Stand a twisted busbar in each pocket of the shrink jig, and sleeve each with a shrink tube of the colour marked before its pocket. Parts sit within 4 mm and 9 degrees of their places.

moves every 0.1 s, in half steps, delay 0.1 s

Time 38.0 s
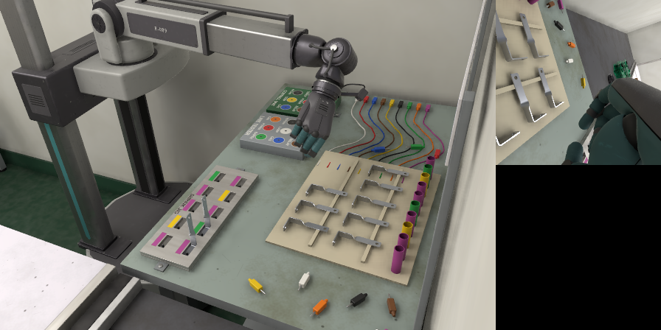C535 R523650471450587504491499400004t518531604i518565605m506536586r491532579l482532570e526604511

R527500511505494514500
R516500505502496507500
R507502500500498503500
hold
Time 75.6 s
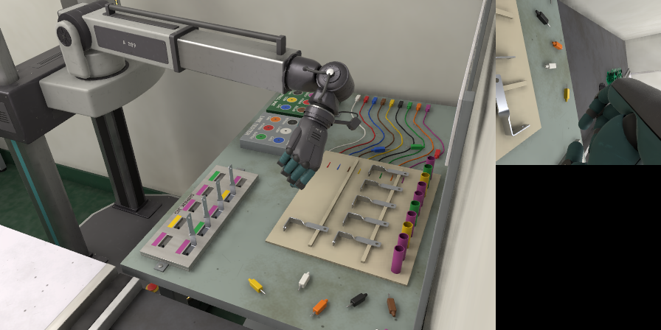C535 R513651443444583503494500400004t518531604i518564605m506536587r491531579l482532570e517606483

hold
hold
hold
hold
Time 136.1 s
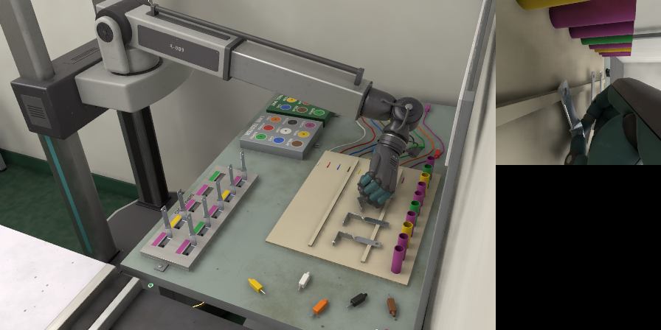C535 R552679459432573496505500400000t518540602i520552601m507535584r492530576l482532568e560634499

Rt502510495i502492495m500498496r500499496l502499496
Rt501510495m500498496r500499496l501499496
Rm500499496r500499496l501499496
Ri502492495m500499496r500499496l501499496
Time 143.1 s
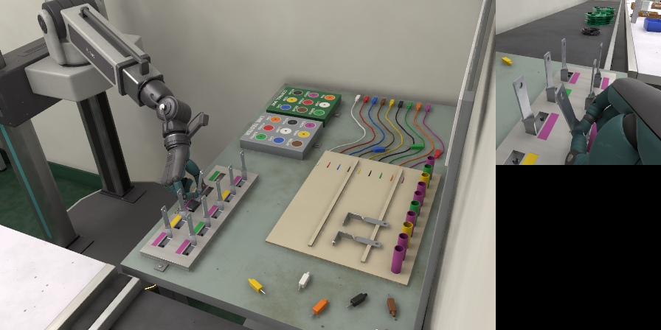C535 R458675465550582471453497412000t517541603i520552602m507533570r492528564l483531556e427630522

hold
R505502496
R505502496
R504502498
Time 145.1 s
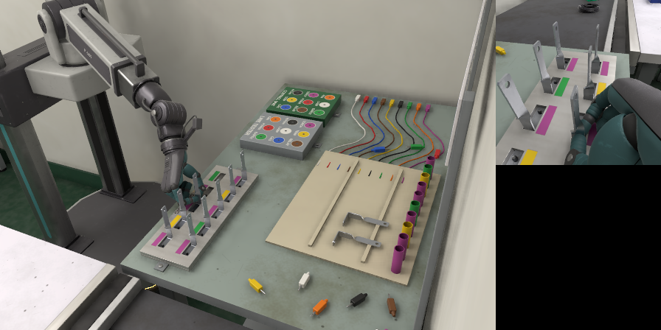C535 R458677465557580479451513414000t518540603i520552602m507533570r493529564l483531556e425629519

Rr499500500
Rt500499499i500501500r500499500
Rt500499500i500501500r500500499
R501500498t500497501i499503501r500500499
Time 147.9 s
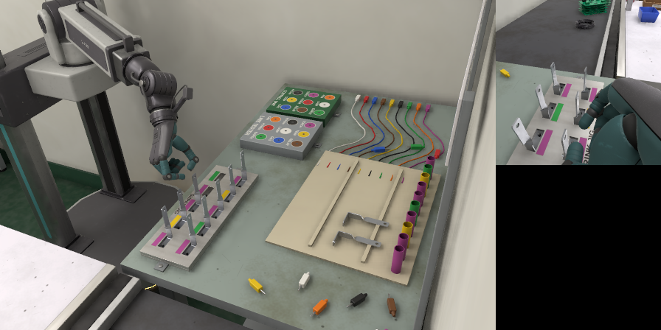C535 R455655467553582481451511413004t517531604i518565605m506536586r491531578l482532570e424609521

R539482502504486528500
R545494504506486532500
R548498503506486532500
R546498502506486532500
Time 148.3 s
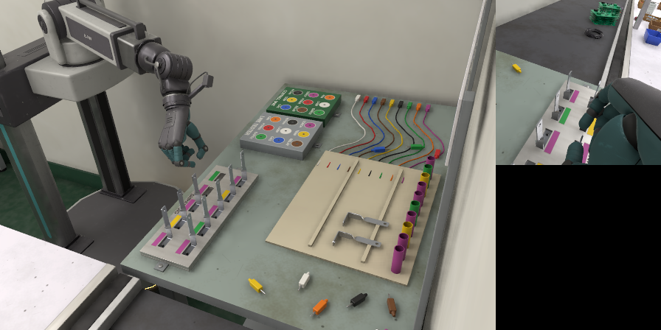C535 R464651468533594489460503409004t517531604i518565605m506536586r491531578l482532570e438604518

R545498504505484534500
R545498504506484535500
R545498504507484533500
R546498505506486532500
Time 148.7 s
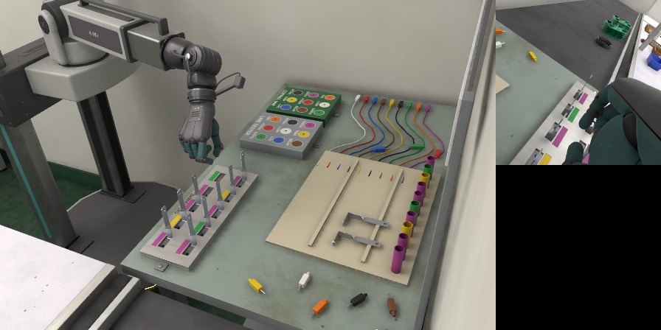C535 R471651469512599495469499405004t517531604i518565605m506536586r491531578l482532570e454601515

R546500505505486534500
R546500505505484534500
R546500505507484533500
R545500504507486533500
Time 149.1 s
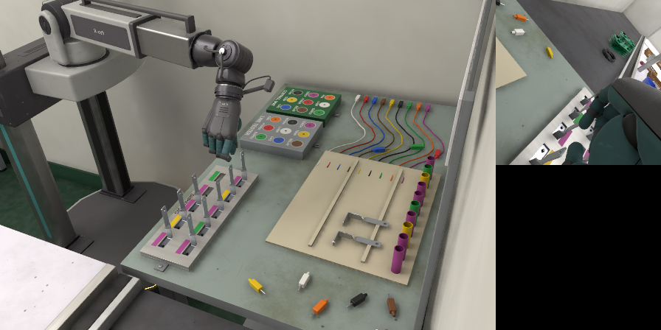C535 R480651471487599499481496402004t517531604i518565605m506536586r491531578l482532570e471601514

R545502504506486532500
R544502505506484532500
R545500507506484532500
R542500504504486531500
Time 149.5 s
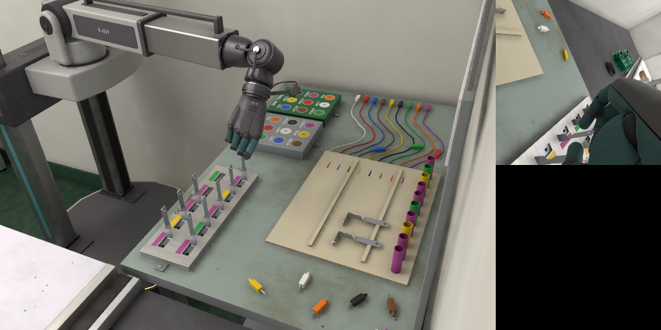C535 R489651472462593500494497400004t517531604i518565605m506536586r491531578l482532570e487603514

R536502505503488525500
R528502503504492521500
R519500502504494515500
R510500500501496508500
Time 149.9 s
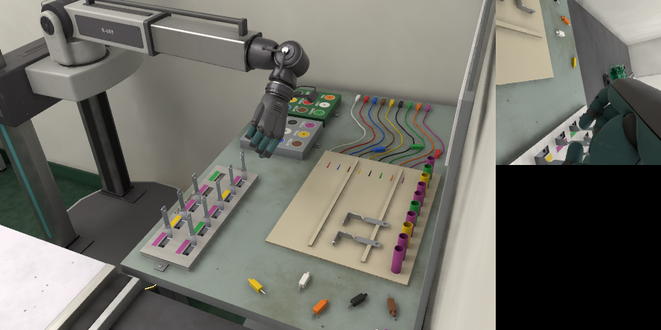C535 R496651473445583499502500400004t517531604i518565605m506536586r491531578l482532570e498605514

R503500500
hold
hold
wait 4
B503500500
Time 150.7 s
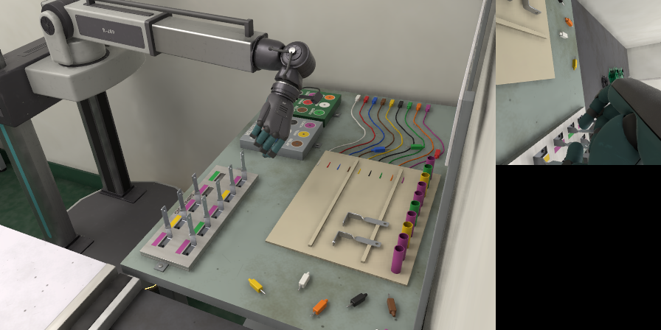C535 R496651473444583498503500400004t517531604i518565605m506536586r491531578l482532570e499605514

B512499500
R501502498 B524498500
B535498500
B545497500
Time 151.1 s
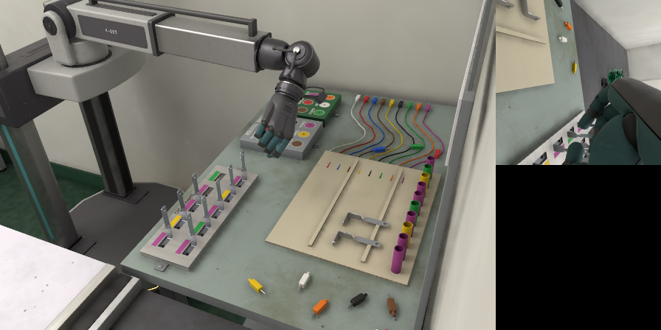C535 R502650470444583498503500400004t517531604i518565605m506536586r491531578l482532570e507606509

B552497500
B557497500
B558496500
B556496500
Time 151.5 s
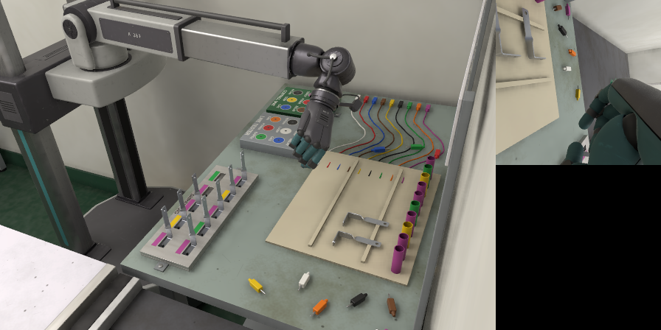C535 R526651456444583498503500400004t517531604i518565605m506536586r491531578l482532570e528605497

B551497500
B543497500
B533498500
B522499500
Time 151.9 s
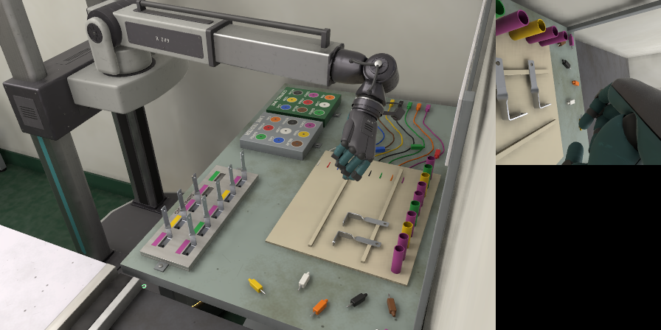C535 R541651447444583499503500400004t517531604i518565605m506536586r491531578l482532570e544605487

B510499500
hold
hold
hold
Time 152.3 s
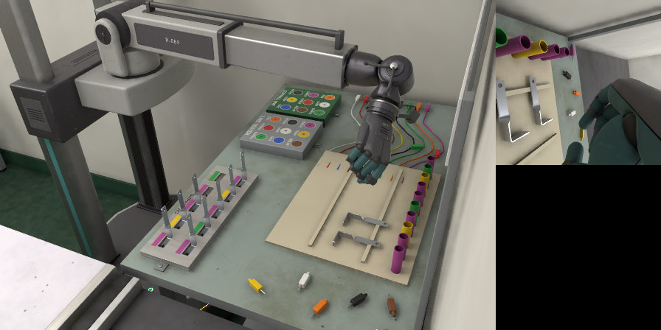C535 R544650445444583498503500400004t517531604i518565605m506536586r491531578l482532570e546605486

hold
R501526498499500504500
R501554498500498510500
R504574498500498513500
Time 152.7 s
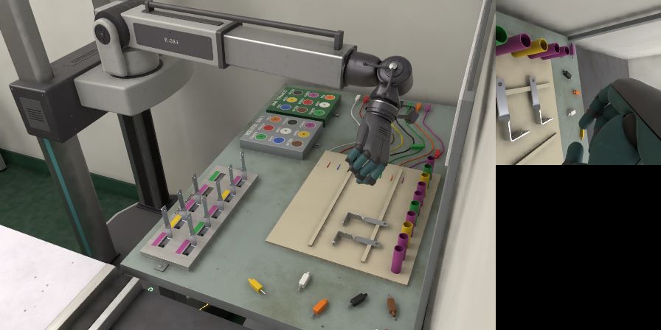C535 R544656445441581498503500400004t517531604i518565605m506536586r491531578l482532570e548611486

R505586496499498514500
R504588498499498514500
R504578498499498512500
R503556500500498507500
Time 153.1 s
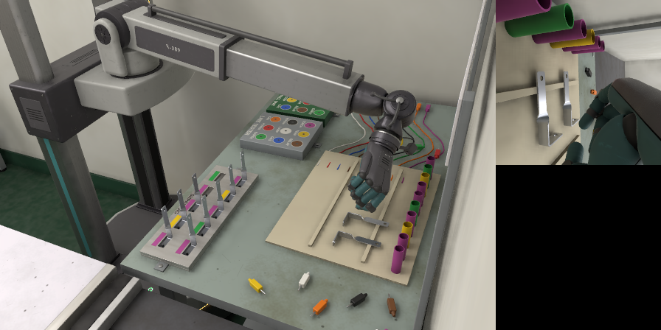C535 R545674445433574497505500400004t517531604i518565605m506536586r491531578l482532570e552630486

R502534501
R500516500
hold
hold
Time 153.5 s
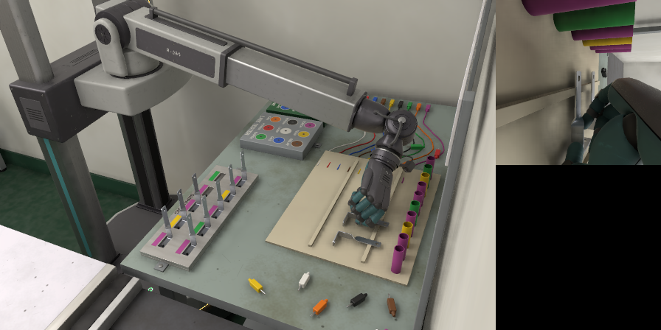C535 R545679445432573496505500400004t517531604i518565605m506536586r491531578l482532570e553634486

hold
Rt500503500i500497500
Rt500505500i501496500
Ri501496499
Ri501495499
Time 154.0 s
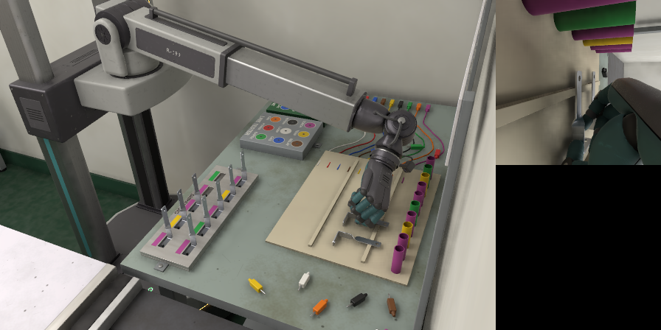C535 R545679445432573496505500400000t517535604i519561604m506536586r491531578l482532570e553634486

Ri500495499
Rt500501500i500496499
Rt500502500i500496499
Rt500503500i501496499
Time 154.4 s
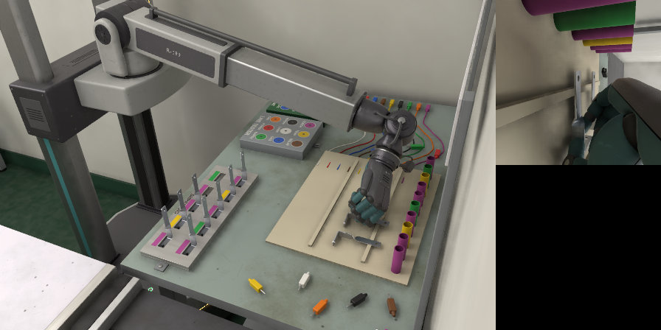C535 R545679445432573496505500400000t517537604i519557603m506536586r491531578l482532570e553634486

Rt500502500i500498500
Rt501503498i501497498m500500499r500500498l501500499
Rt501506495i501494496m500498496r501499496l501499497
Rt501509494i502492494l502499496
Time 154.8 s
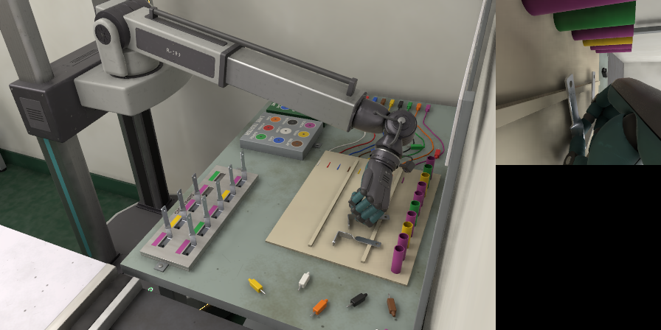C535 R545679445432573496505500400000t518540603i520553602m506535585r491531577l482532569e553634486

Rm500498496r500499496l502500496
Rt501510495i502492495m500498496r500499496l502500496
Rm500499496r500499496l501499496
Rm500499496r500499496l501499496
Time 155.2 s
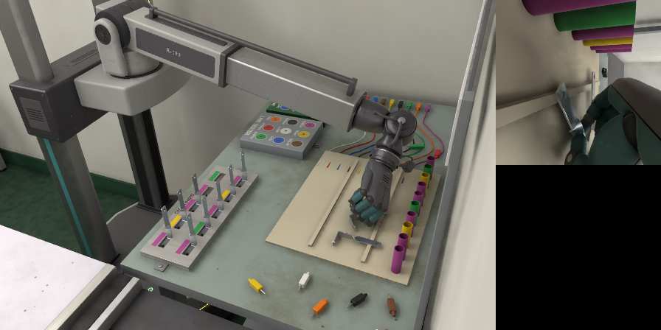C535 R545679445432573496505500400000t517541603i520552602m507533579r492530572l483531563e553634486

Rm500499496r500499496l501499496
R500496500m500499496r500499496
R500488500m500499496r500499496l500500498
R494470501499502494500m500499496r500499496
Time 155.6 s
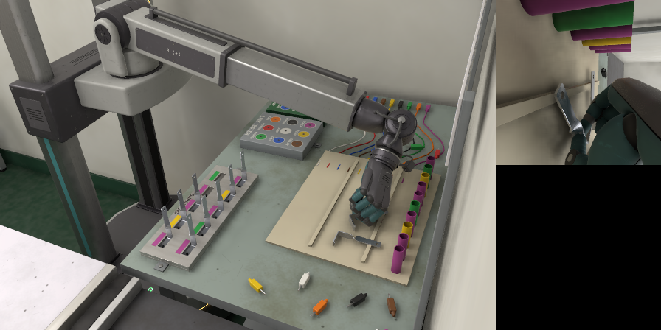C535 R545678445432573496505500400000t517541603i520552602m507532575r492529568l484530559e553633486

R488452503497506488500
R480438507494508478500m500500497r500500497l500501499
R474430511493510470500
R472436511493510467500
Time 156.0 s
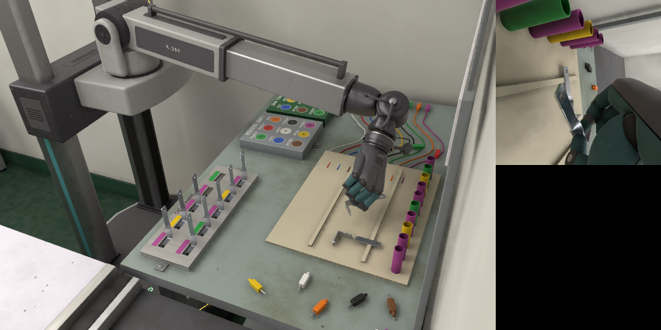C535 R541665447445583497499496400000t517541603i520552602m507532571r492528565l483531557e545619488

R473450509493512467500m500501499r500501498
R474462508493512467500
R477470507491512466500
R477474507491512466500
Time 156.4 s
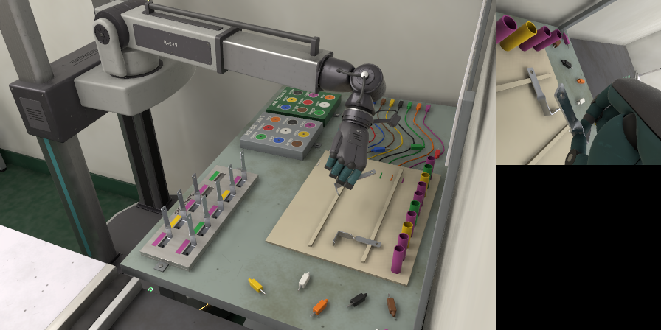C535 R536657449468595495489491401000t517541603i520552602m507533570r492529564l483531557e531609492

R475476506493512467500
R474476508493510467500
R476478509491510466500
R476482509491512466500
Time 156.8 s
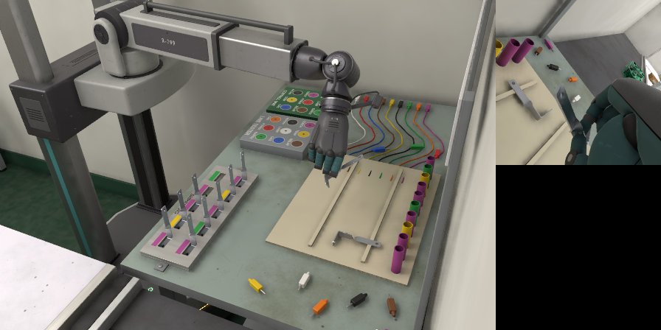C535 R532652450493599491478490403000t517541603i520552602m507533570r492529564l483531557e517603496

R477486507493512467500
R477492507493512467500
R477498507491512466500
R476502509491512466500
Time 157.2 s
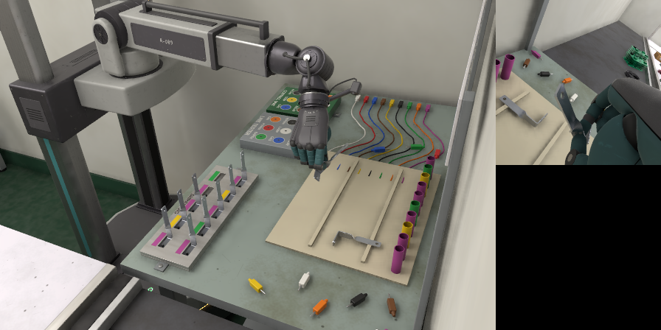C535 R528650452518597484466491406000t517541603i520552602m507533570r492529564l483531557e504603501

R476502509493510467500
R477502507493510467500
R477504507491512468500
R480504507492510471500
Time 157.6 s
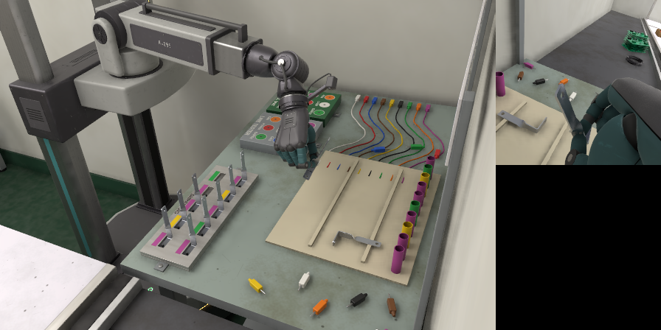C535 R523650454542587475456496410000t517541603i520552602m507533570r492529564l483531557e492607507

R485502506494508475500
R490502503496506482500
R494502501498504489500
R497500500499502494500
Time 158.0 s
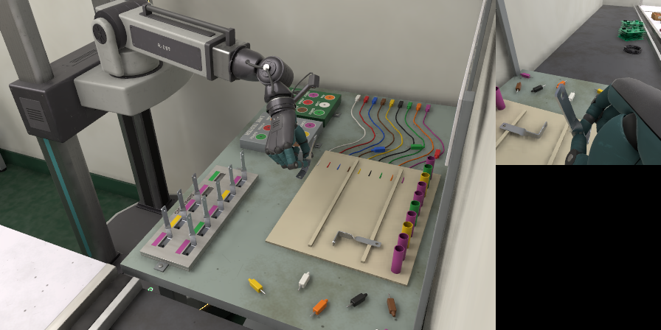C535 R521650455551581471452499412000t517541603i520552602m507533570r492529564l483531557e486609510

hold
hold
hold
B497500500
B488499500
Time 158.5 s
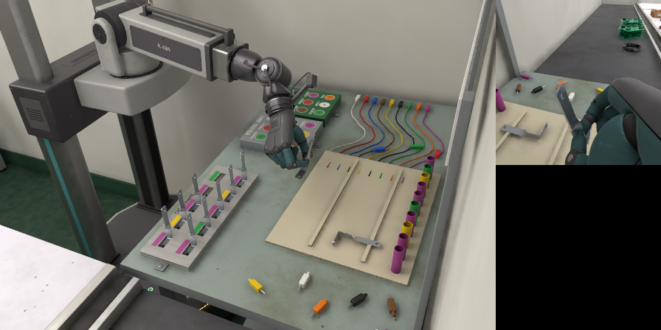C535 R521650455551581471452499412000t517541603i520552602m507533570r492529564l483531557e486609510

B476498500
B464498500
B454497500
B446496500
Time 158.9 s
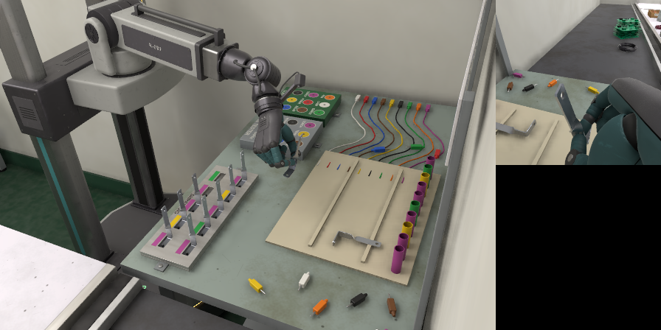C535 R507650461551581471452499412000t517541603i520552602m507533570r492529564l483531557e472609516

B441496500
B438496501
B438496501
B440496500
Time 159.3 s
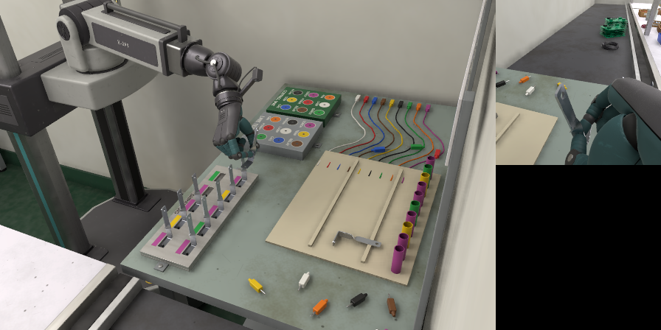C535 R486650470551581471452499412000t517541603i520552602m507533570r492529564l483531557e448609526

B446497500
B454497500
B464497500
B475498500
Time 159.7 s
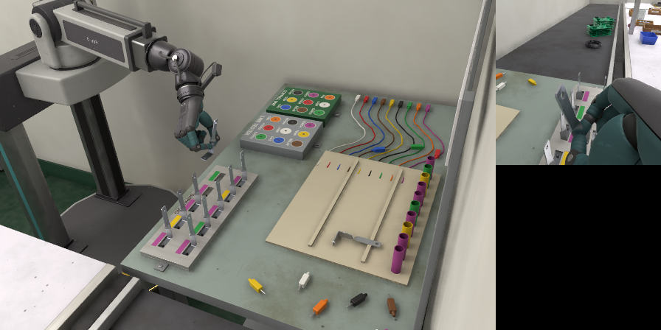C535 R465649479552581471452499412000t517541603i520552602m507533570r492529564l483531557e429609534

B488499500
hold
hold
hold
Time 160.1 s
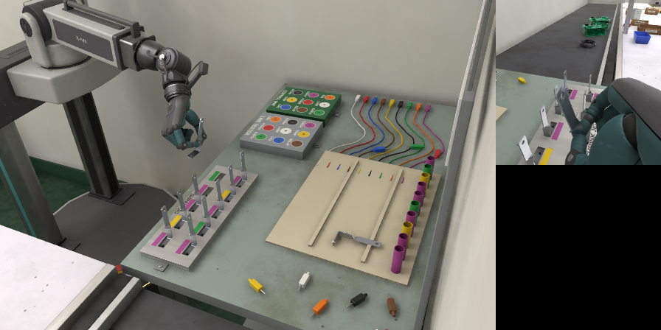C535 R461650480551581471452499412000t517541603i520552602m507533570r492529564l483531557e426609535

hold
R504524498
R510552493499498502500
R514570491
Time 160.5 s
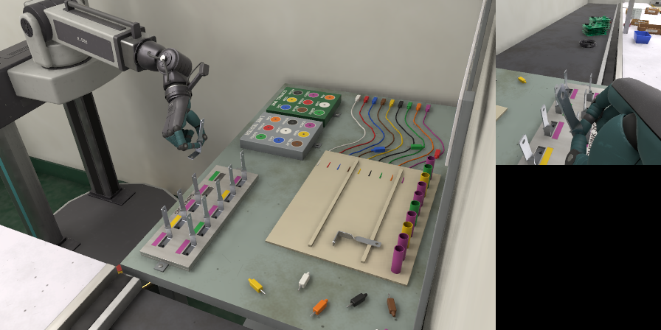C535 R461653480551581471452499412000t517541603i520552602m507533570r492529564l483531557e427614535

R515576494499498502500
R512570494
R509556494499498502500
R506536495
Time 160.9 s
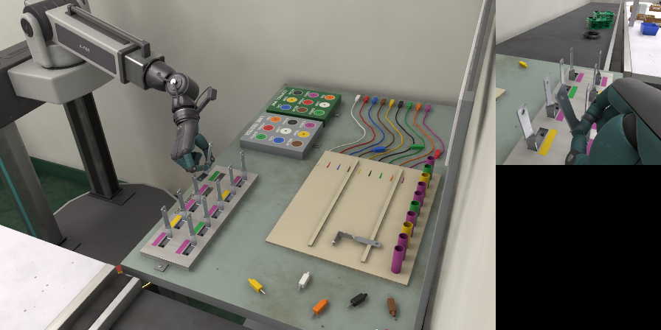C535 R464669479551581471453497412000t517541603i520552602m507533570r492529564l483531557e429626533

R504520498
R503510500
R501506498
hold
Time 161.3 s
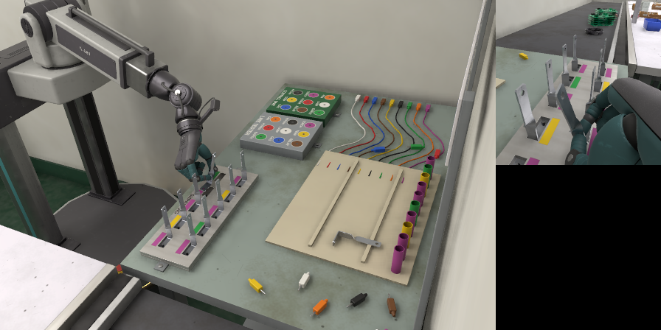C535 R465673478551581471454497411000t517541603i520552602m507533570r492529564l483531557e430629533

hold
hold
R500506500500502500500
R500512500
R501512498
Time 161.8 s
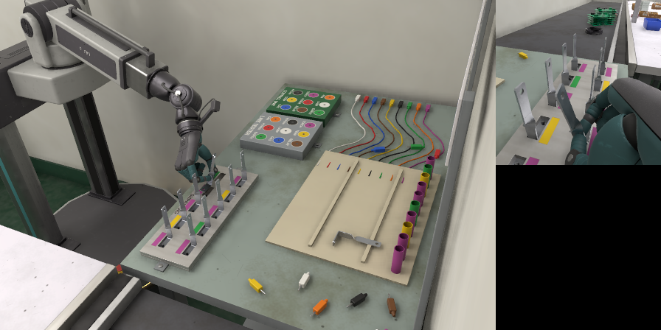C535 R464674478551581470453497412000t517541603i520552602m507533570r492529564l483531557e430630533

R501510498
R503506500
R504502498
R505502496
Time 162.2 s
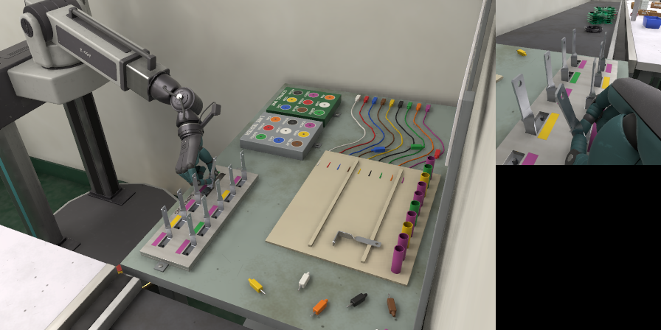C535 R465676478551581470453497412000t517541603i520552602m507533570r492529564l483531557e431631533

R505502496
R504502498
R502504501
R504504505498500499500t503510495r499500498
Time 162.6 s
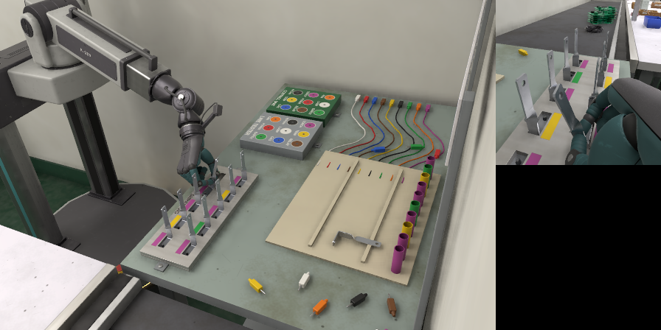C535 R465676478551581470453497412000t517541603i520552602m507533570r492529564l483531557e431631533

R504502508500500497500
R500502503505502494500
R498504499513504490500
R498504499514504488500
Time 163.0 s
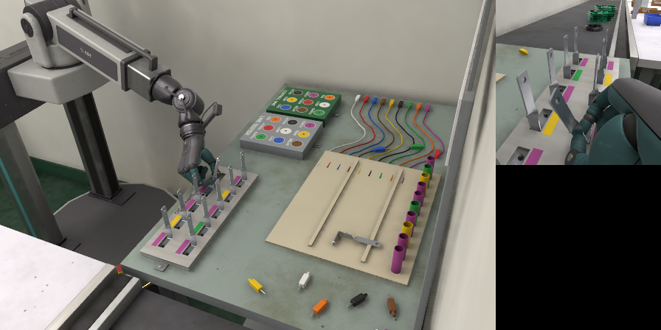C535 R466677479554579472451503413000t518541603i520553602m507533570r492529564l483531556e430631533

R497504498511502488500
R494504498511502496500
R492504497510502500500
R497502498506500502500
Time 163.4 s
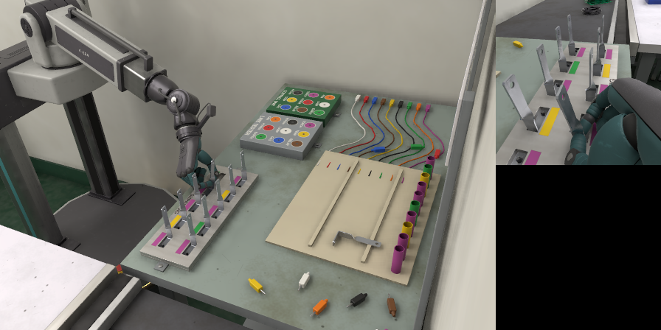C535 R465677479557579477450511414000t518541603i520553602m507533570r492529564l483531556e429630530

R498502499
hold
hold
Rt501507495i501493496r500500499
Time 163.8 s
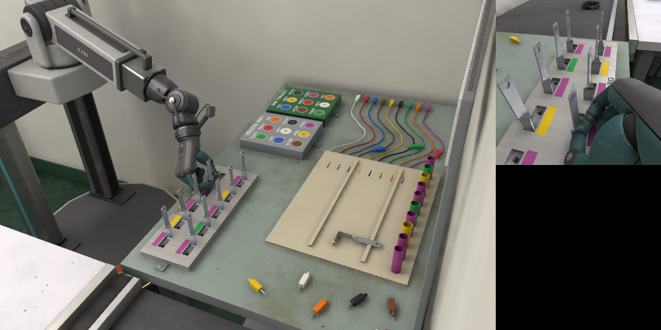C535 R464677479557580479451512414000t518541603i520553602m507533570r492529564l483531556e428629530

Rt500503499i500498499
Rt500499500i500501500r499500500l499500500
Ri499501500r499500500l499500500
Rt500499500r500500499l501500500
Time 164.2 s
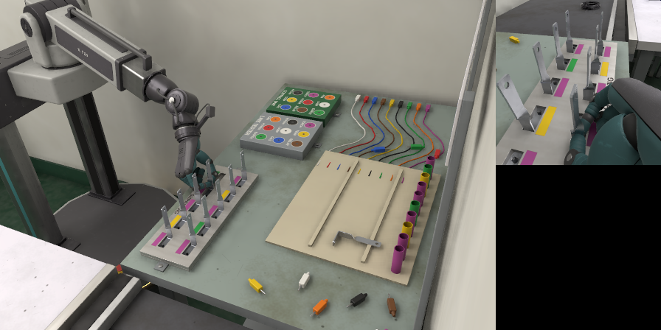C535 R464677479557580479451512414000t518540604i520554602m507533570r491529564l482531556e428629530

Rt500499500i499501500r501500500l501500500
Rt500497500i499503500
Rt500492500i498509502m500500504r500500503l500500502
Rt500491500i498510502m500500507l500500508
Rt500494500i499507502m500502511r499501509l500501510
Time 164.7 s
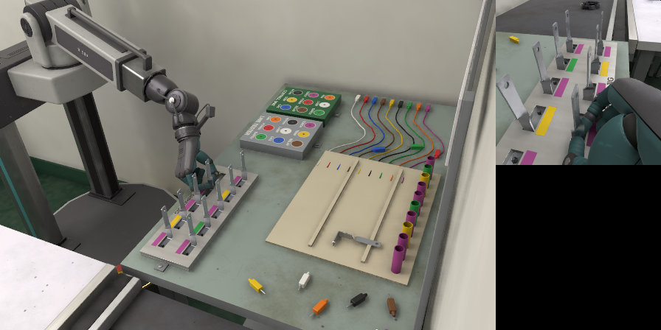C535 R464678479557580479451512414000t518534604i519560604m507533572r492529566l482531557e428630530

Rt500499500m500502507l500500505
Rm500501504l501500505
R500498500m500501503r500501503l501500505
R493488502r500501503
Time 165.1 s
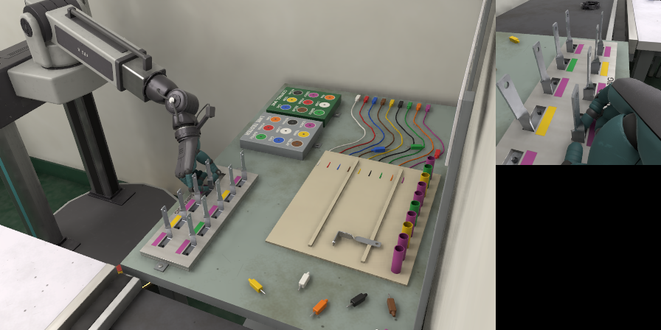C535 R464677479557580479451512414004t518531604i518565605m507534581r491530574l482531566e428629530

R484478505m499501503r500501502
R481474505m499501503r500501501l500501502
R484476505m500501503
R490486503m500501503
